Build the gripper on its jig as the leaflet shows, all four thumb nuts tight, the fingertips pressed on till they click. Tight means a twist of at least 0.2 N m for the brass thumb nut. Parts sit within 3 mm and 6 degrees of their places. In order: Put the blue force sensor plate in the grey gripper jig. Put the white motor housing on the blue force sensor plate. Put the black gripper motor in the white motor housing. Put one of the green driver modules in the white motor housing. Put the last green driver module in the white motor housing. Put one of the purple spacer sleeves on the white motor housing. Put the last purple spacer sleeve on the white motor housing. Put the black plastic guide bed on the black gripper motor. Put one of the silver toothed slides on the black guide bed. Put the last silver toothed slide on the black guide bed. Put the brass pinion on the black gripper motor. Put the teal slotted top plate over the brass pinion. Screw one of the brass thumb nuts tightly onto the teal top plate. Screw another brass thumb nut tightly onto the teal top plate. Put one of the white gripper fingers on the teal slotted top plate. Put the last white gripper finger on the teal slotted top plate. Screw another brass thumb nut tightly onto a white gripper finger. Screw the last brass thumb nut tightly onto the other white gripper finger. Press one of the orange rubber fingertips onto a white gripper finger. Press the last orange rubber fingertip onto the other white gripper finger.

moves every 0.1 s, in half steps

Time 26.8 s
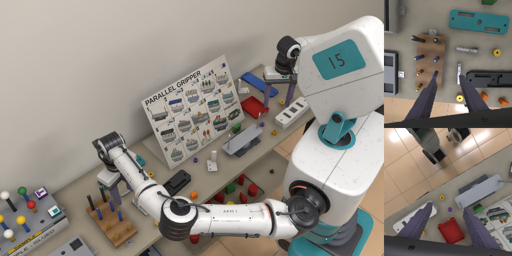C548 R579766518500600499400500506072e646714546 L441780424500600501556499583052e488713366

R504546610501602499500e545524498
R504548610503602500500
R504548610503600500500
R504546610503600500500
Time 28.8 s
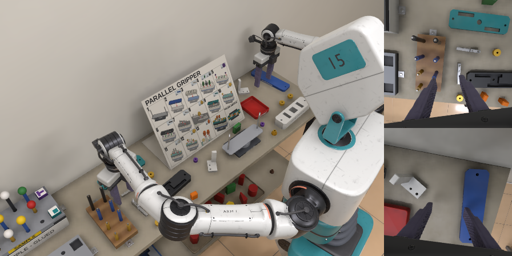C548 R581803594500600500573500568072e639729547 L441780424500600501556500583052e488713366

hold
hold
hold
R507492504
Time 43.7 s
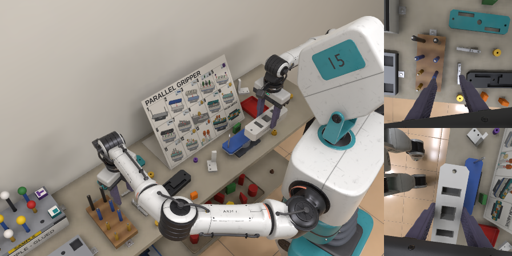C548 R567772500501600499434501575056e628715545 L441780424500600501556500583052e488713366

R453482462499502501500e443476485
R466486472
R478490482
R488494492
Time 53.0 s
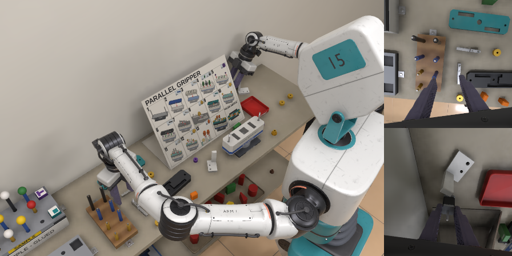C548 R538801574462589475554500416028e622733545 L441780424500600501556500583052e488713366

R500494500
R501482499
R511468491503498500500
R529460481506492500500
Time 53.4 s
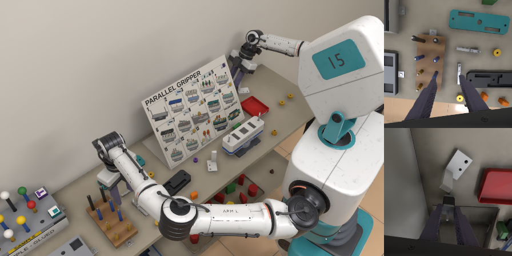C548 R539798574462589475555500416028e625731546 L441780425500600501556500583052e488713366

R548454466508480500500
R562454451511468497500
R568454438514456491500
R571452427512444487500
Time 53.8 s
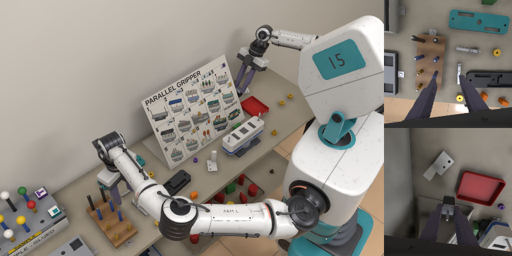C548 R551788564470592477572506431028e639725547 L441780425500600501556499583052e488713366

R558454417508434486500
R535460410505430486500
R507464398502426489500e455476499
R484466387498418490500e425476496
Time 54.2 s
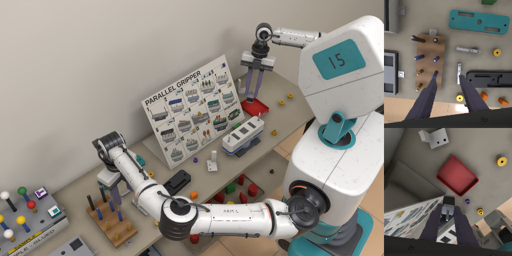C548 R559780544492596472597501475028e638720547 L441780425500600501556500583052e488713366

R473468388493418490500e406478489
R472472395488426492500
R474476408486434495500
R477480419486442498500
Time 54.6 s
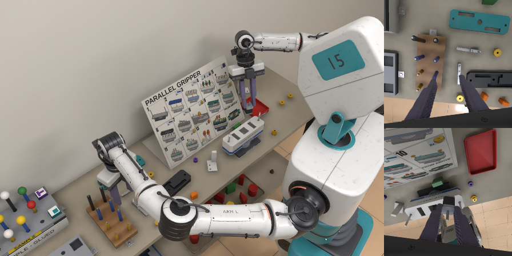C548 R554773522515593468595496532028e618717544 L441780424500600501556500583052e488713366

R482484431486452498500
R485488443486460498500
R487494455489468498500e455492480
R490504466490476499500e468488484
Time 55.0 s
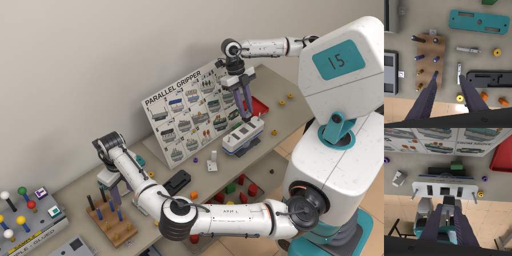C548 R550771509528590466579498561028e606716539 L441780425500600501556500583052e488712366

R494510480494486500500
R498514493
R499512499
R500506500
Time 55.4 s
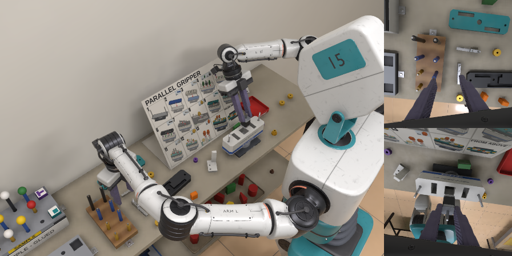C548 R549774506530589466575500566028e604716538 L441780424500600501556500583052e488712366

hold
hold
R499514501
R499528501
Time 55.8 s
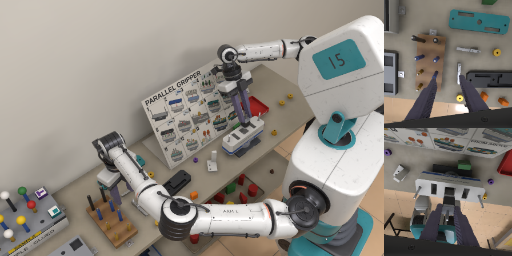C548 R549775506530589466576500566028e604717538 L441780424500600501556500583052e488712366

R501534501
R501530501
R500524500
R500518500
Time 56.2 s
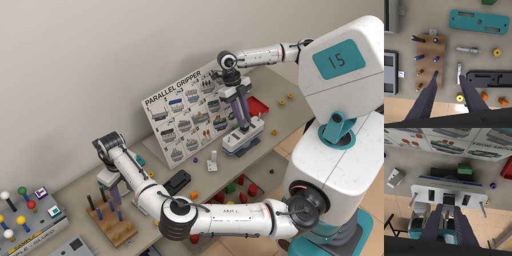C548 R549782506530589465576500565028e604720538 L441780424500600501556500583052e488712366

hold
R500502500
hold
hold
R500508500
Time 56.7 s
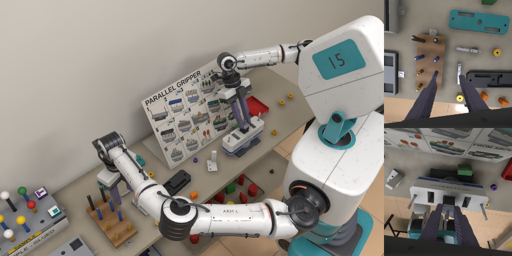C548 R549783506530589466576500566028e604721538 L441780424500600501556500583052e488712366

R500518500
R500524500
R500524500
R500520500
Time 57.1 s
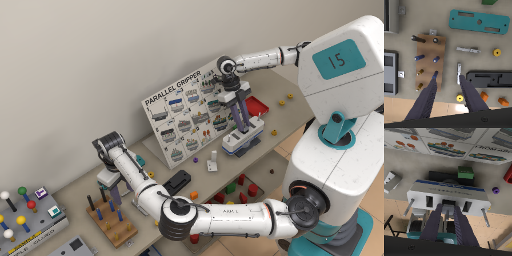C548 R549788506530589465576500566028e604723539 L441780424500600501556500583052e488712366

R500514500
hold
hold
R500504500500500500524
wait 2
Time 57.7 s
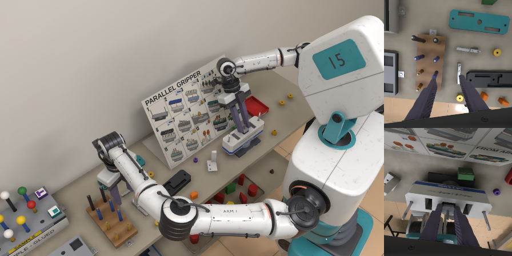C548 R549789506530589466575500566028e603724538 L441780424500600501556500583052e488712366

hold
hold
hold
hold
hold
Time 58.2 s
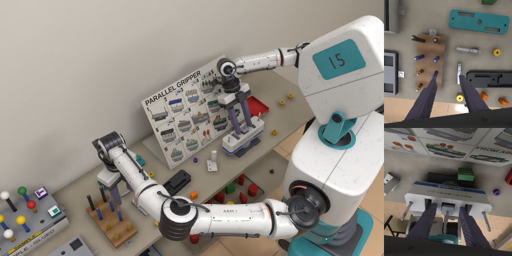C548 R549789506530589466575500566052e604724539 L441780424500600501556500583052e488712366

R500494500
R500480500
R500464500
R500454500
